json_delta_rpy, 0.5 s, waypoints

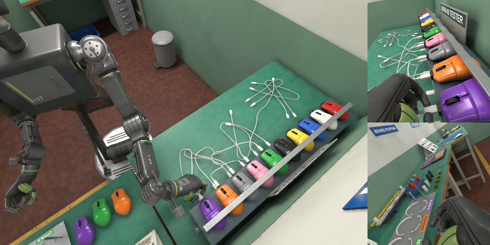R 408 -260 105, 92 16 -35, 17 -99 -1, 10, tips 17 29 107, 18 65 108, 6 43 74, -10 40 66, -22 39 59. L 617 399 100, 41 21 -89, 40 -91 -3, 1, tips 16 -36 105, 18 -58 110, 6 -45 62, -10 -43 56, -22 -42 51. Base. Camera 688 347 855, -47 13 -87, 36 93 -5

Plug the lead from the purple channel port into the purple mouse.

{"right": {"position": {"x": 0.6, "y": 0.0, "z": -0.3}, "grip": 0.11, "thumb": {"thumb_x": -0.1, "thumb_y": -0.5, "thumb_z": -0.6}, "index": {"index_x": 0.0, "index_y": -0.5, "index_z": -0.1}, "middle": {"middle_x": -0.1, "middle_y": 0.1, "middle_z": 0.2}, "ring": {"ring_x": 0.0, "ring_y": -0.1, "ring_z": 0.0}, "little": {"little_x": 0.2, "little_y": 0.1, "little_z": 0.0}}, "left": {"position": {"x": 1.0, "y": -1.0, "z": -0.4}, "grip": 0.17, "thumb": {"thumb_x": 0.6, "thumb_y": 10.1, "thumb_z": 1.7}, "index": {"index_x": -1.4, "index_y": -11.4, "index_z": -1.8}, "middle": {"middle_x": 0.0, "middle_y": 1.0, "middle_z": 5.5}, "ring": {"ring_x": 0.0, "ring_y": 1.5, "ring_z": 4.0}, "little": {"little_x": 1.0, "little_y": 2.0, "little_z": 2.5}}, "base": {"forward": -0.1, "left": 0.1, "turn_left": 0.0}}
